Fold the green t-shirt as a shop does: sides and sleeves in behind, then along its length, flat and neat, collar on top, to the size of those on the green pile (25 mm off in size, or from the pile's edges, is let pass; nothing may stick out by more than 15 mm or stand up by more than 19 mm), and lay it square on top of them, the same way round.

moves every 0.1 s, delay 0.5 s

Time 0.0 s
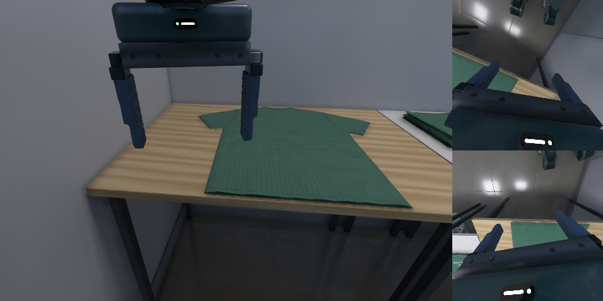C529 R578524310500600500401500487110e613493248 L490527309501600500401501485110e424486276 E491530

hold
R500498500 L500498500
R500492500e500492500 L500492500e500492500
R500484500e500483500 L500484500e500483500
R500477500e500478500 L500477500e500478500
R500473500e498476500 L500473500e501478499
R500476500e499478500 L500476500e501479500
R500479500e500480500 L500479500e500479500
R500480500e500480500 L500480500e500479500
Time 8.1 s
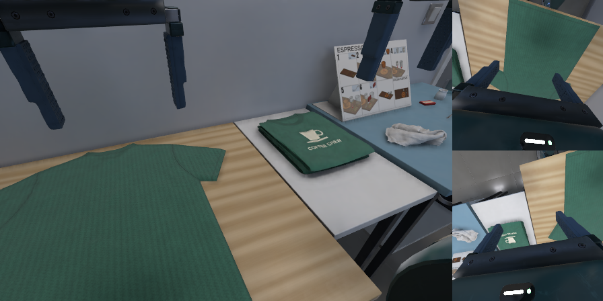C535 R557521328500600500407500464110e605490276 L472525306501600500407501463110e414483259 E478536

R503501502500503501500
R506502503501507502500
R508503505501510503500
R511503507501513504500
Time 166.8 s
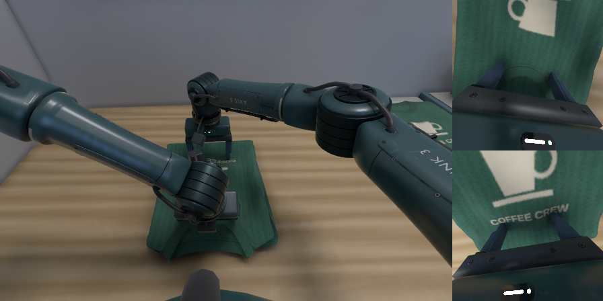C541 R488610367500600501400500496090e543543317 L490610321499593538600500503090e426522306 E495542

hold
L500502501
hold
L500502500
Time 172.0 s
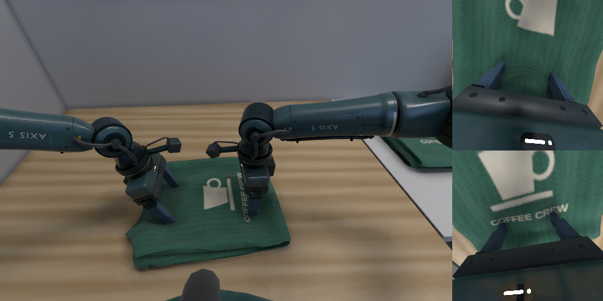C541 R514611335499600500495500600089e583538313 L468611332537593502506500400090e393525292 E495542

hold
R501503496500502499500 L501503502500503500500
R501503491500507499500 L501503504500508499500
R501504487500511499500 L501503506499512499500
R500504485500513499500 L501503507499514500500
R500503485499514500500 L502503507499514500500
R500503485499513500500 L502503507499513500500
R499504485500513500500 L503503507499513500500
R498504486500513500500 L503504507499513500500
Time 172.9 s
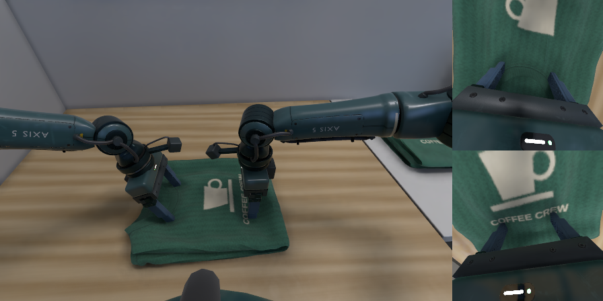C541 R514611332500600500501500600089e583538313 L468611333537593500499501400090e393526292 E495542

R497503486500513500500 L503503506499513500500
R497503486500513500500 L504503506500514500500
R496504485500513500500 L505504506500514500500
R496503486500513500500 L506503506499513500500
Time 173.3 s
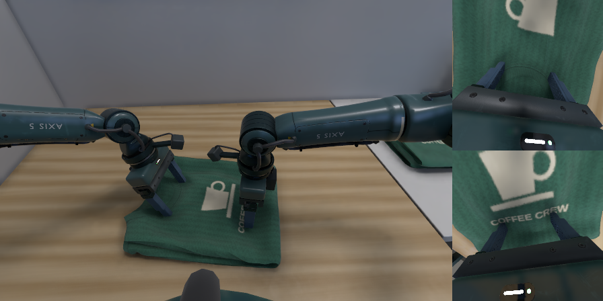C541 R513611326500600500521500598089e584539312 L468611336537593492479500402090e396530295 E495542

R496503487500513500500 L506503506499513500500
R495503487500513500500 L506504506499513500500
R494503487499513500500 L507503505499513500500
R494503487499513500500 L507503504500513500500
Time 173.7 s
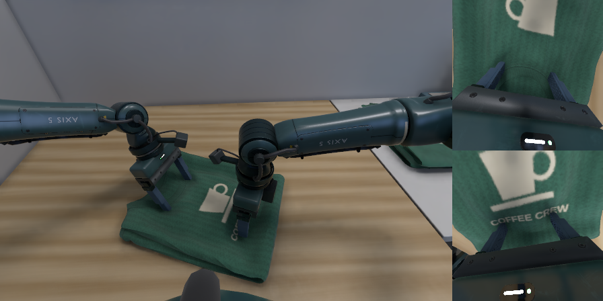C541 R512611321500600500539500592089e584539312 L470611339535593486460501408090e400533298 E495542

R494503487500513500500 L507504504500514501500
R493503488500513499500 L508503504499514501500
R493503488500513500500 L509503504499513500500
R493503489500513500500 L509504504499513500500
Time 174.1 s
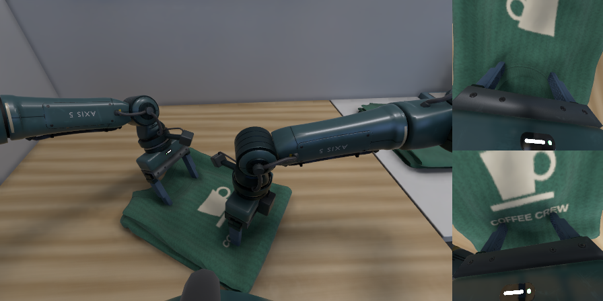C541 R510611315500600500556500583089e583540313 L472611342531593479444500417090e406535301 E495542

R492503489500513500500 L509503503499513500500
R492503489500513500500 L509503502500513500500
R492503490499513500500 L509504502500514501500
R491503490499513500500 L510503502499514501500
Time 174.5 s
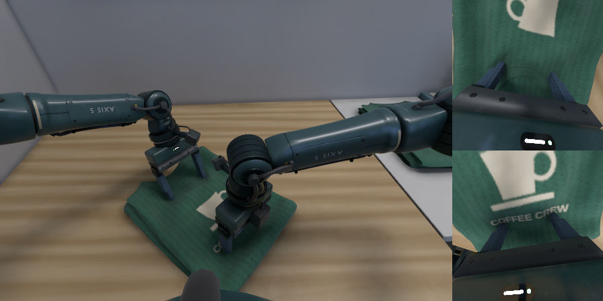C541 R508611311500600500571500570089e581541314 L475611343526593473429500430090e412537304 E495542

R491503491500513500500 L511503501499513500500
R491502491500513500500 L510504500500513500500
R490503492500513500500 L510503500500513501500
R490503493500513500500 L511503500499513501500
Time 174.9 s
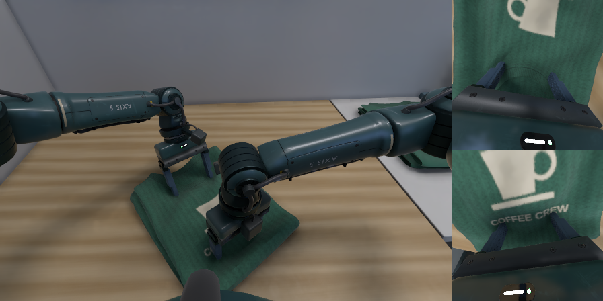C541 R505611306500600500583500555089e578542315 L479611345521593469417500445090e420539306 E495542

R490502493499513500500 L511504499499514500500
R490503493499513500500 L511503498500514500500
R490503494500513500500 L512503498500513501500
R490502494500513500500 L512504498500513501500
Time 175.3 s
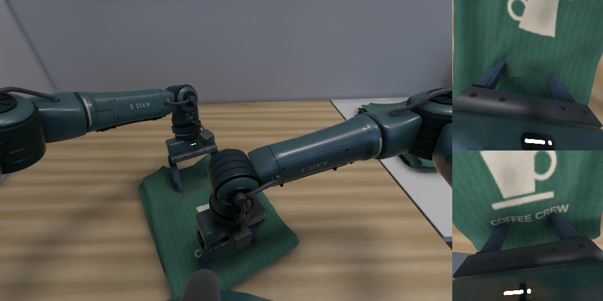C541 R500611302499600500593501536089e573544316 L483611346514593465407500464090e430541309 E495542

R492502495500511500500 L509504498499511500500
R495503498 L505503498499506500500
hold
hold
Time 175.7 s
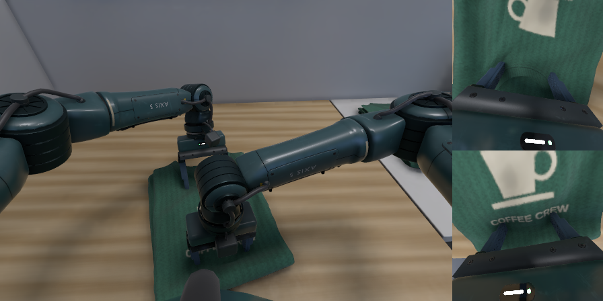C541 R496611300499600500598501517089e568546317 L488611345506593463402500483090e438542309 E495542

hold
hold
hold
hold
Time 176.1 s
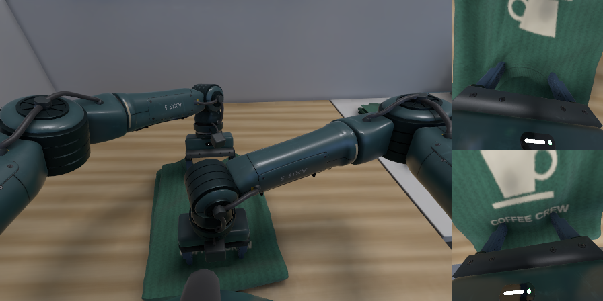C541 R494611299500600500600500508089e566547317 L490611345503593462400500492090e442543309 E495542

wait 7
R500494500 L500494499
R499485500 L500485499500500501500
R499480500 L500479499
R500478500 L500478499
R500478501499501499500 L500478499
R500481502499500499500 L499480500500499500500
R504487507501494500500 L495487502501494501500
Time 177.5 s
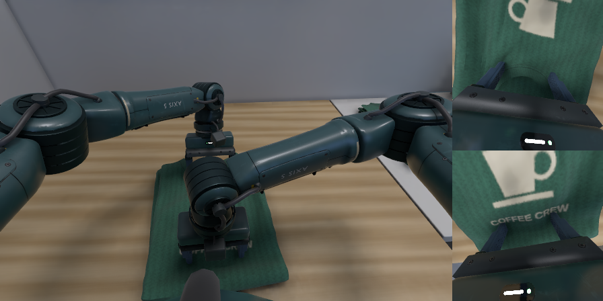C542 R494609298500600500600500508090e566546317 L490609345503593462400500493090e442542309 E495542

R508494512502488501500 L491494504501488501500
R509498515502486501500 L489497506501486501500
R509498516501485500497 L488498506502486501497
R509497516502485500500 L488498505502485501500
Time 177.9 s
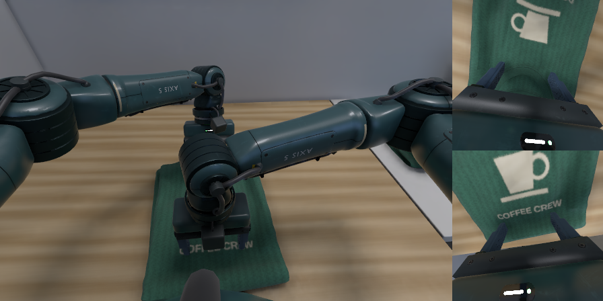C541 R494599299500600499600500508090e566540317 L490599344503593463400499492090e440535309 E495542

R509497516502485501500 L488498505502485501500
R509498515502485501500 L488498506502485501500
R509498515502486501500 L488498506502486501500
R509498516502486501500 L488498505502486500500
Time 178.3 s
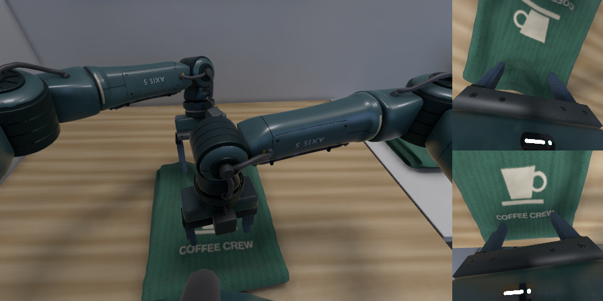C541 R497597304499600502597501525090e570539316 L486597346507593465403498475090e435534309 E495542

R509498516502485501500 L488498505502485501497e485493496
R509498516501485500500 L488498505501485501500e487493496
R509497516501486500497 L488498506501486501500
R509497515502486501500 L488498506502486501500
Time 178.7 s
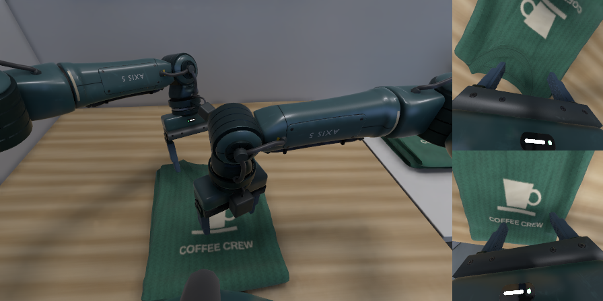C541 R501596311497600504589501546087e576538315 L481596349513595471411498454087e427532308 E495542

R509498515502485501500 L489499505502486501500
R507499519501485501500 L491500503501485501500
R505501522500486501500 L493500501500485502500
R503501522499486502500 L495501500500486502500
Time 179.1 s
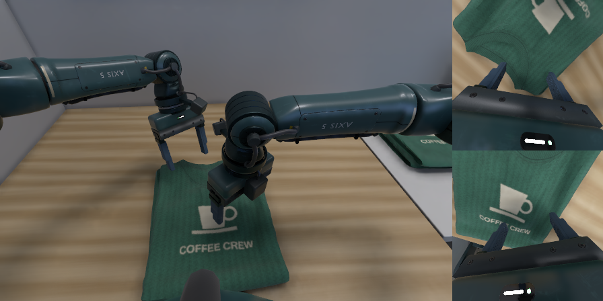C541 R505595318495600505576500565085e582537313 L476595351518595476424498435084e421530306 E495542

R503501522499485502497 L495501500500486502497
R503501523500485502500 L494501500499486502500
R503501523500486502500 L494501500499486502500
R503501522500486502500 L495501500500485502500
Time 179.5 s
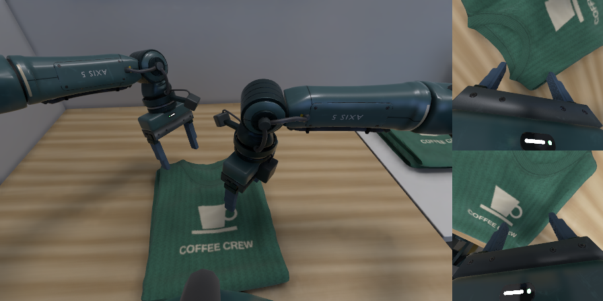C541 R509594325492599506560500580084e587537311 L471594353521596483440499420084e415528304 E495542

R503501522500485501500 L495501500500485502500
R503501522500485501500 L495501500499486502500
R502502523499485502500 L494501500499486502497e496492496
R502502523499485502500 L494501500500486502500
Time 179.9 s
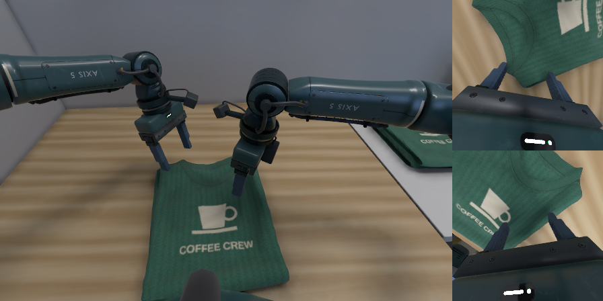C541 R510594335487599503541503591081e588539311 L469595353521597487459496409081e412527303 E495542

R503501522500486502497 L494500501500485502500
R503500522500486502500 L495501500499485502500
R503501521500486501500 L495501500499487502500
R502501513500491501500 L497501500500492501500
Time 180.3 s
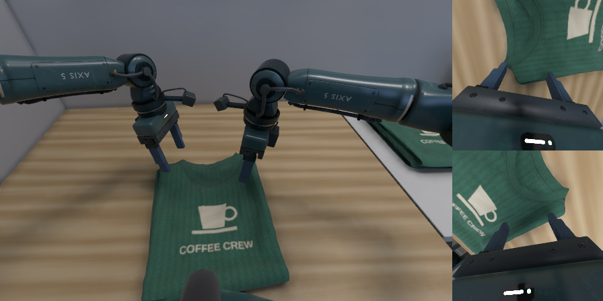C541 R511595345485599499520504598081e586540311 L467595353521597491480495402081e409525301 E495542

L499500500
hold
hold
hold
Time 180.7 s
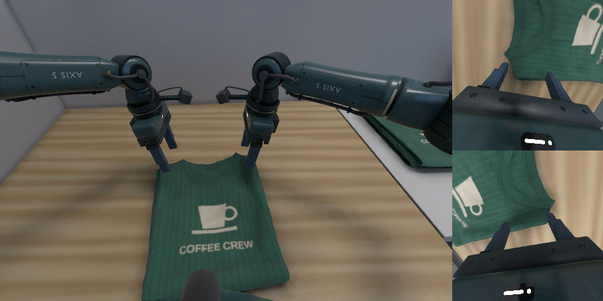C541 R513595355482598494498505600078e582541313 L464595353520598495503494400078e408522300 E495542

hold
B497500500
B489500500
B477500500
B465500500
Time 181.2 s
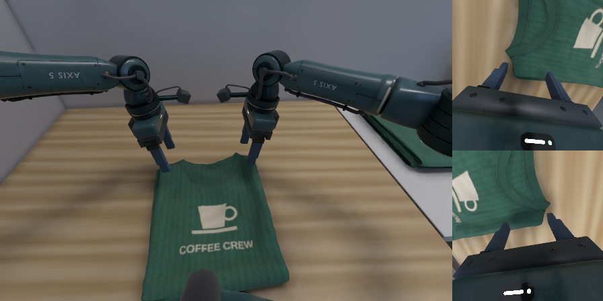C541 R513595357482598494493505600078e581542314 L464595353519598496507494400078e407522299 E495542

B455500500
B446500499
B440500499
B437500500
B436500500
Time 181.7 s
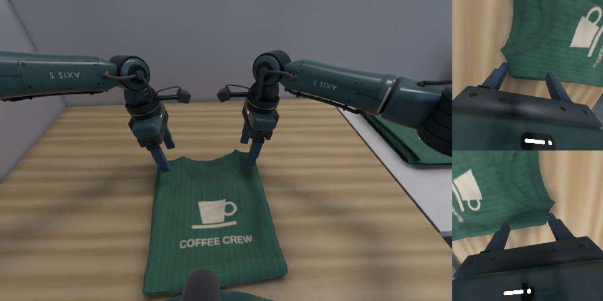C542 R513595357482598493493505600078e581541313 L464596353519598495507494400078e407522299 E495542

B438500500
B441500500
B447500500
B455500499
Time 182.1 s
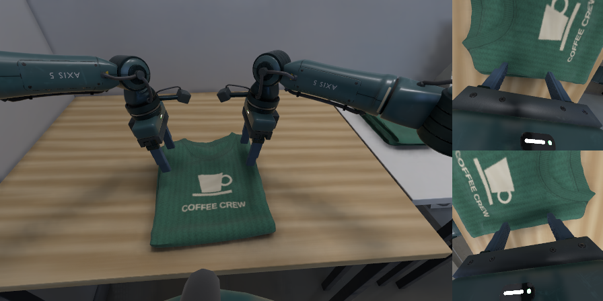C542 R513595357482598494493505600078e581541313 L464595353519598495507494400078e407522299 E495542

B465500499
B476500500
B488500500
hold
